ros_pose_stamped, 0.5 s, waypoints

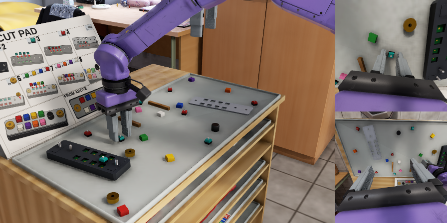R 481 87 268, 0 0 -100, 0 100 0, 94. L 620 297 28, 0 0 -100, 40 92 0, 28. Base. Camera 167 959 469, 39 -81 -43, -90 -43 -1
right_pose: {position: {x: 0.4811, y: 0.0872, z: 0.2681}, orientation: {x: 0.000, y: -1.000, z: 0.000, w: 0.001}}
right_gripper: {position: 0.0940}
left_pose: {position: {x: 0.6204, y: 0.2970, z: 0.0277}, orientation: {x: -0.202, y: -0.979, z: 0.000, w: 0.001}}
left_gripper: {position: 0.0283}
base: {forward: 0.0000, left: 0.0000, turn_left: 0.000}

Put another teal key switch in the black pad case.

right_pose: {position: {x: 0.4808, y: 0.0871, z: 0.2683}, orientation: {x: 0.000, y: -1.000, z: 0.000, w: 0.001}}
left_pose: {position: {x: 0.6201, y: 0.2970, z: 0.0254}, orientation: {x: -0.203, y: -0.979, z: -0.001, w: 0.000}}
left_gripper: {position: 0.0003}
